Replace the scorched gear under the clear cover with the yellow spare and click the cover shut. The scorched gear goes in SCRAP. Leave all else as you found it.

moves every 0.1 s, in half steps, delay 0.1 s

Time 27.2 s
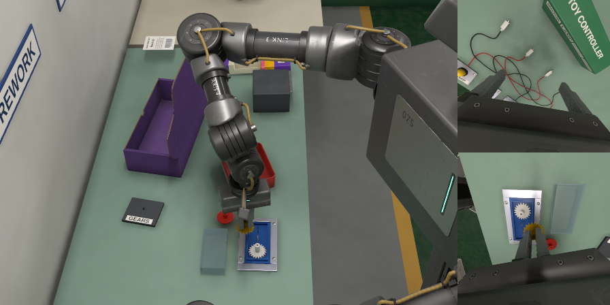C545 R500791481500600500402500478011e476695529 L460778372500600500448500585110e534742378

R529520501500498500500
R513520499500498500500
R506516499
R500508500
hold
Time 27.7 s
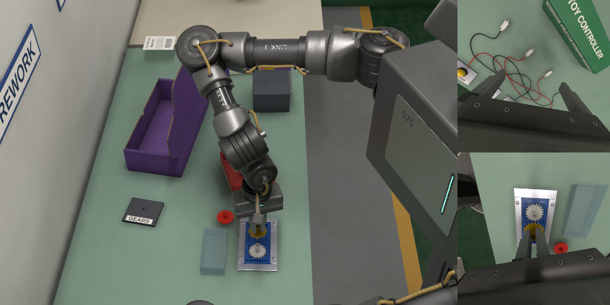C545 R504796481500600500403500477011e476700527 L460778372500600500448500585110e534742378

hold
hold
R500504500
R500510500
R500514500
R500512500
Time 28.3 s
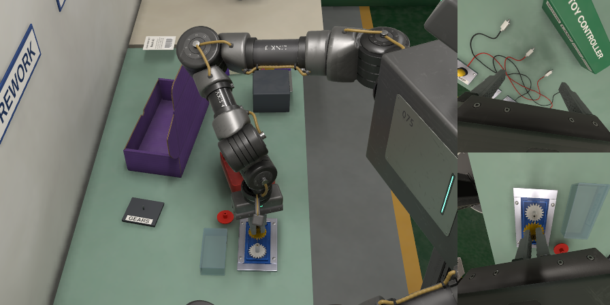C545 R504797481500600500403500477011e476701528 L460778372500600500448500585110e534742378

R500508500
hold
hold
hold
R500508500
R500518500
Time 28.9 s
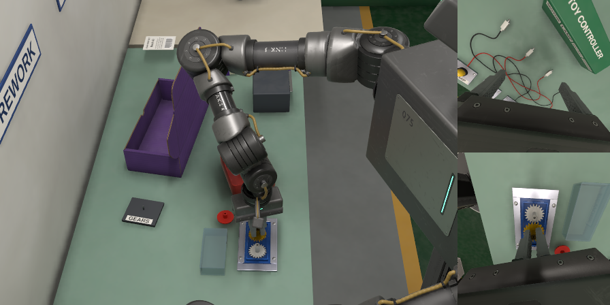C545 R504799481500600500403500477011e476703528 L460778372500600500448500585110e534742378

R500520500
R500516500500502500500
R502512499500516500500
R502508499500530500500
R500502500500536500500
